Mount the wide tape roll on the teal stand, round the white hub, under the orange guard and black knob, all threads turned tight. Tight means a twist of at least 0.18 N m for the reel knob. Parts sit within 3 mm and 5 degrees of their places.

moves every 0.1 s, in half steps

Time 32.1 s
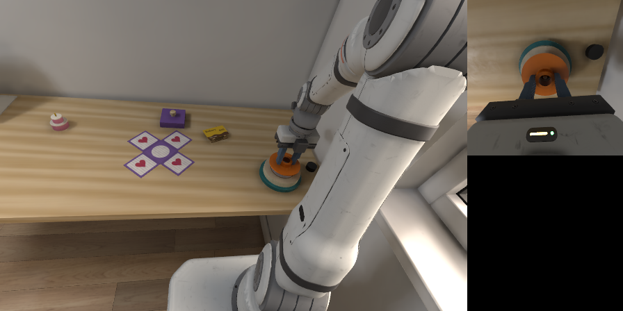C545 R562633376500600500599500512037e549513307

R500516498
R500514500
hold
R500502500
hold
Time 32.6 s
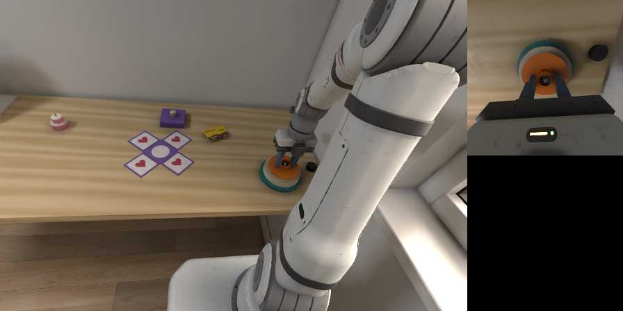C545 R562636376500600500599500512036e549514309

hold
R500506500
R500510500
R500512500
R500510500
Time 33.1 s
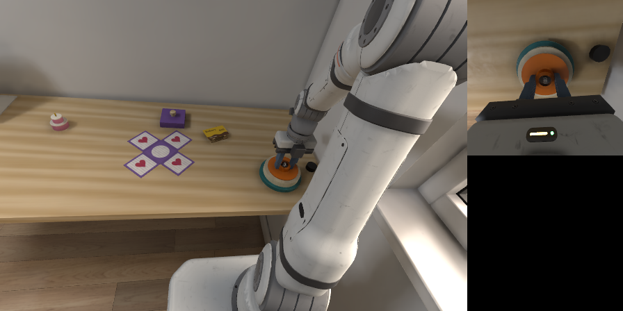C545 R562638376500600500599500512036e550514310

hold
hold
hold
R500502500502500500514
hold
hold
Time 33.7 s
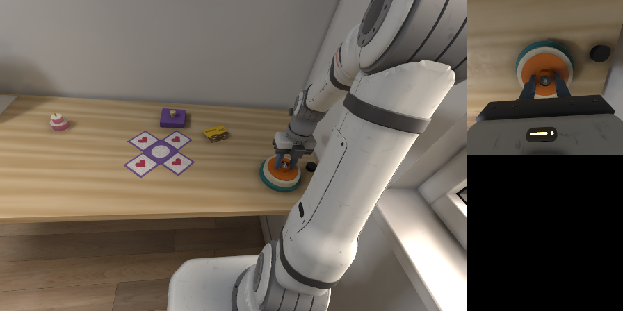C545 R562638376500600500599500513036e550514311

hold
hold
hold
hold
hold
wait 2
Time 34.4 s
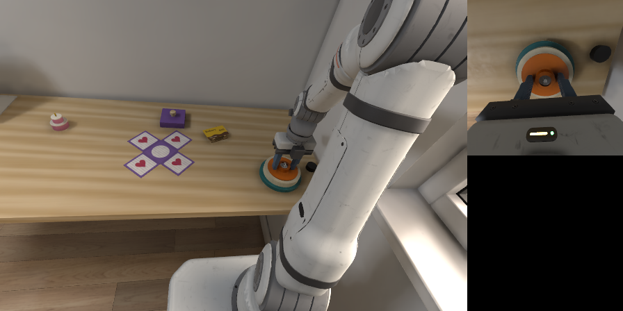C545 R562638376500600500599500513050e550514311

hold
hold
R500482500500502500500
R500466500500506500500
R504458500500518500500
R510462504500530500500
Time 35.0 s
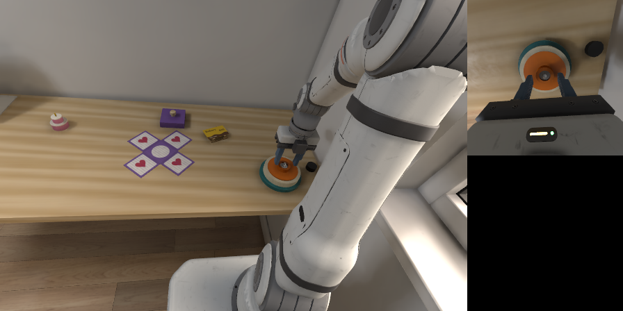C545 R563632376500600500600500504050e549513307

R518468508500536500500
R522474508500536500500
R524482510500536500500
R526488510498536500500
R526492512500536500500
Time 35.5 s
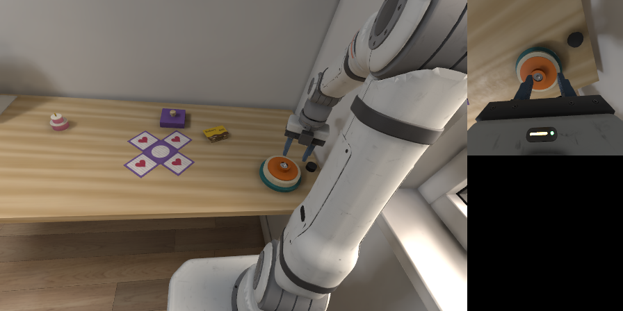C545 R569626378500600500596500471050e550513306

R528492510500536500500
R526494510500536500500
R526496510500538500500
R526498512500536500500
R526498510500536500500
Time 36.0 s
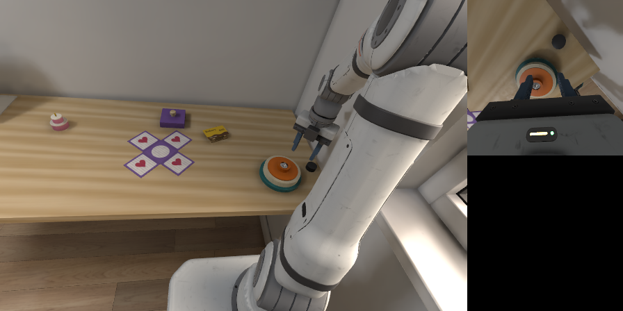C545 R576625381500600500581500441050e552514308

R528500510500536500500
R528502510500536500500
R528504512500536500500
R528504512500536500500
R528506512500536500500
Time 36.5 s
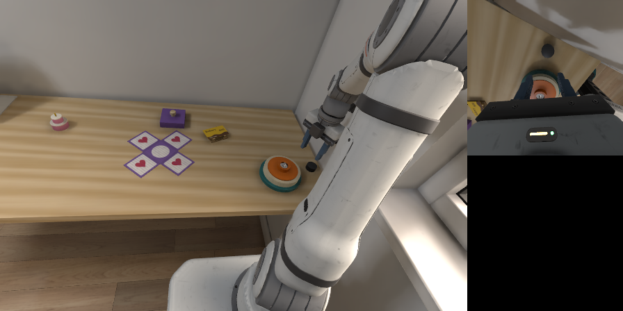C545 R583626384500600500558500418050e555515312

R528510512500536500500
R528518512500536500500
R528524512500534500500
R528538510500524500500
R526550510502512500500
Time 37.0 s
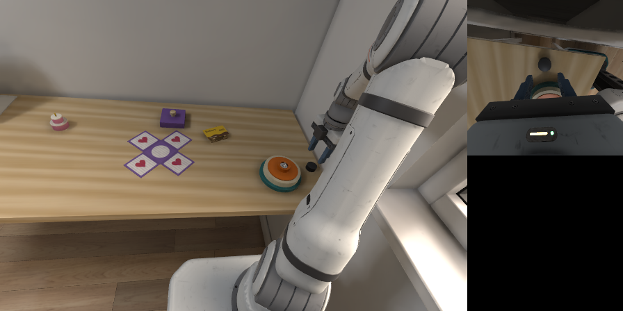C545 R590633387499600500533500406050e560518319

R516548506
R508536502500502498500
R502518500
R500506500
hold
hold
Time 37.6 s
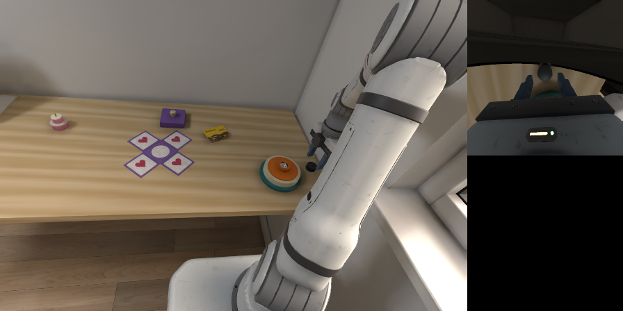C545 R592639388500600500532500405050e563520324

hold
R500510500
R500522500
R500526500
R500524500
R500520500
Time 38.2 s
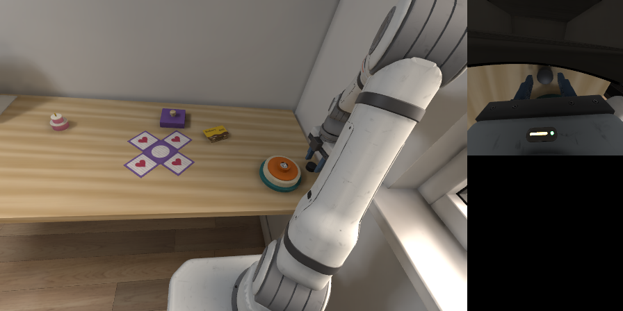C545 R592644388500600500532500405050e564522326

R500518500
hold
hold
R500500498
R500500498500500500474
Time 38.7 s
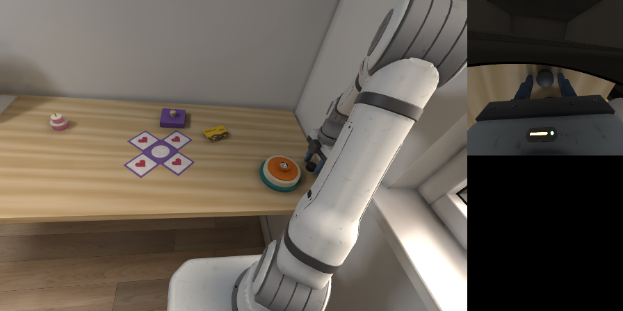C545 R592646388500600500532500405050e564522328

R500500500
hold
hold
hold
hold
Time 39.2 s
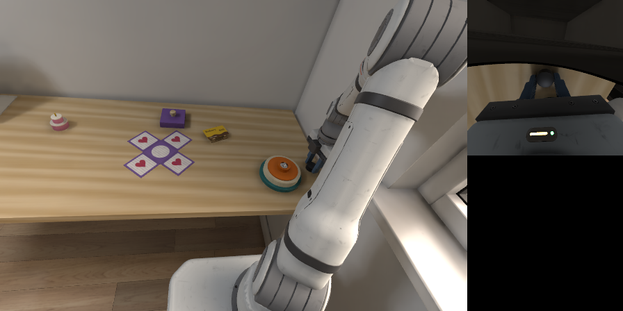C545 R592646388500600500532500405034e564522328

hold
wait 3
R500478500
R500454500
R496430498
R492422496
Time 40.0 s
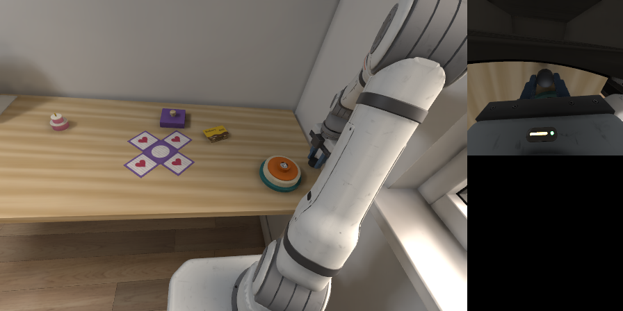C545 R592638388500600500532500405034e562520323

R488434494500490500500
R482454492500480500500
R478470492500472500500
R476476492500466500500
R478482490500464500500
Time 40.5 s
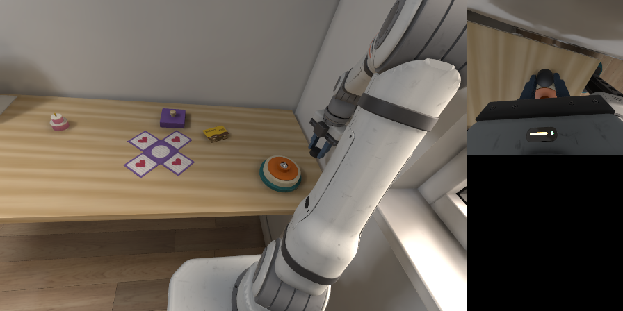C545 R587626386501600501549500413034e557516314

R478488490498464502500
R476490490498464502500
R476492492500464500500
R476494490500464500500
R476496490500462500500
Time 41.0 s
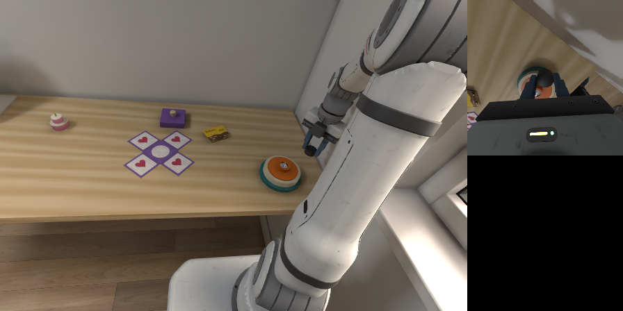C545 R581624383500600500575500434034e554514310

R476498492500462500500
R476500490500464500500
R478500490500464500500
R478500492500464500500
R478500492500464500500
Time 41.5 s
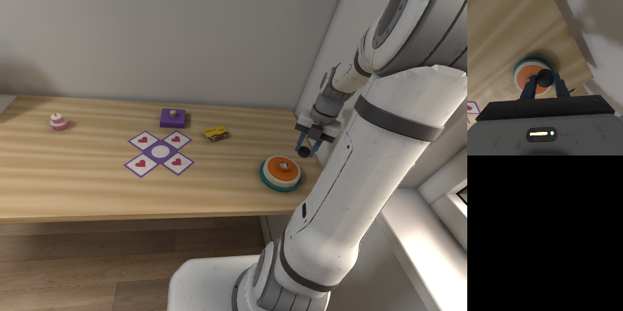C545 R575624381500600500593500462034e552513307

R476500490500464500500
R476500490500464500500
R476502490500464500500
R476504490500464500500
R474504488500464500500
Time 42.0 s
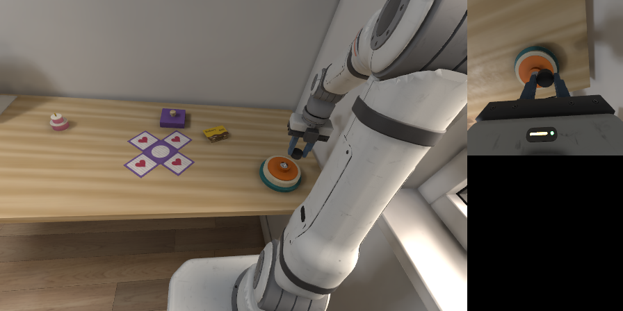C545 R569624378500600500600500494034e550513304

R472506490500462500500
R474510490500464500500
R480514492500468502500
R484516492500474502500
R492512496500484500500
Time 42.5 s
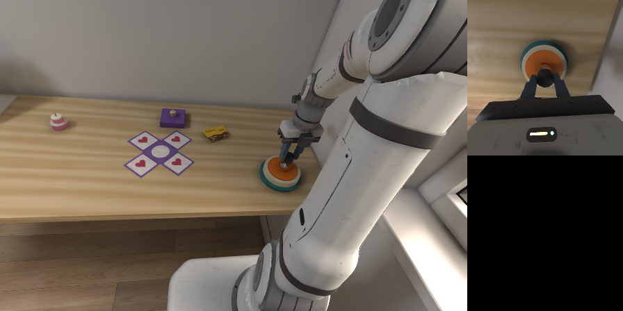C545 R563627376499600500597501524034e548512303

hold
hold
hold
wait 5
R500508500
R500516500
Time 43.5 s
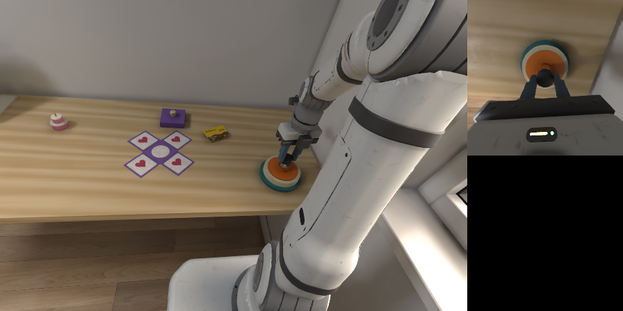C545 R562629376500600500596500527034e548513304

R500518500
R500514500
R500512500
R500510500
R500506500
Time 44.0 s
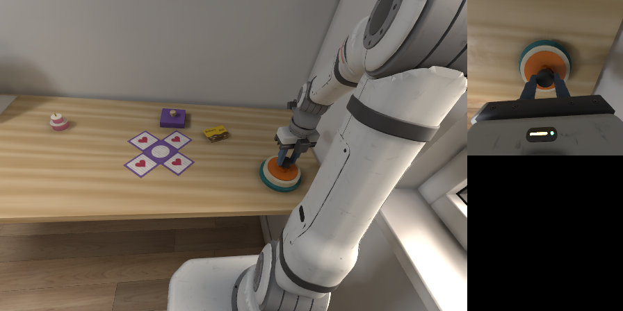C545 R562632376500600500596500527034e549513307

hold
hold
R500504500500540500500
R500504500500582500500
R500504500500602500500
R500504500500604500500
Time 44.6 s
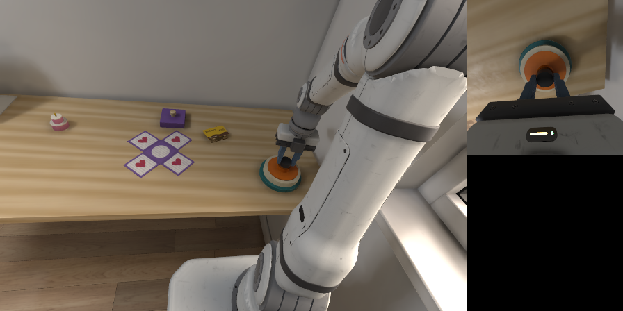C545 R562632376500600500598500481034e549513307

R500504500500606500500
R500504500500606500500
R500504500500604500500
R500502500500604502500
R500502500500604502500
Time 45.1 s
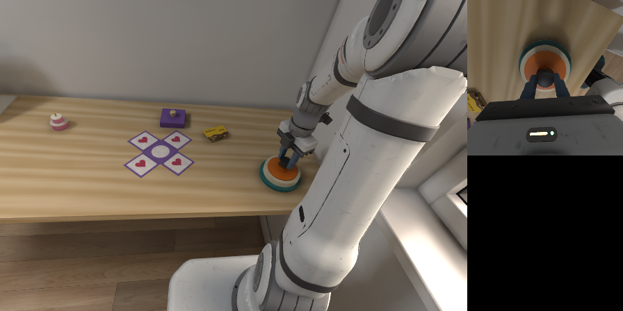C545 R562632376500600500552500415034e549513307

R500502500500606500500
R500502500500606500500
R500502500500604500500
R500502500500604500500
R500502500502604500500
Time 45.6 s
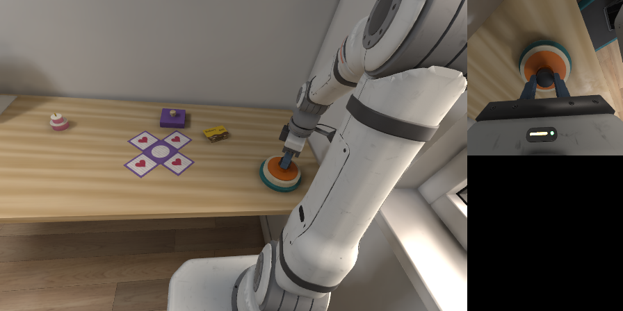C545 R562632376500600500454500411034e549513307

R500502500502604502500
R500502500500604502500
R500502500500606500500
R500502500500598500500
R500502498500564500500
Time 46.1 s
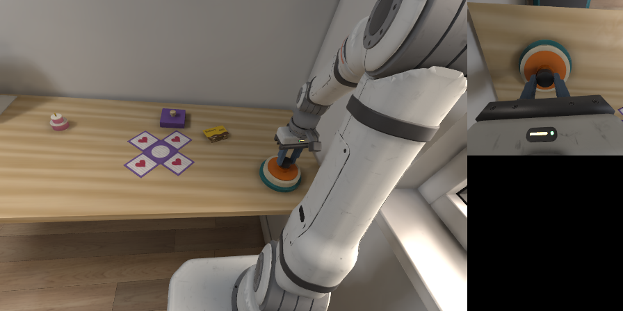C545 R562632376500600500402500482034e549513307

hold
hold
hold
R500502498500500500510
R500502498500500500508
hold
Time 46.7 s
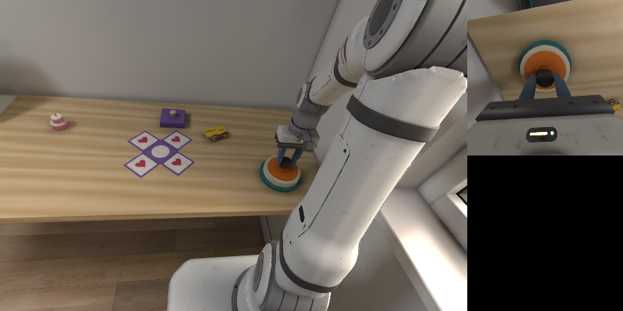C545 R562632376500600500400500493041e549513306

hold
hold
hold
R500500502500476500500
R500500502500432500500
R500500500500400500500
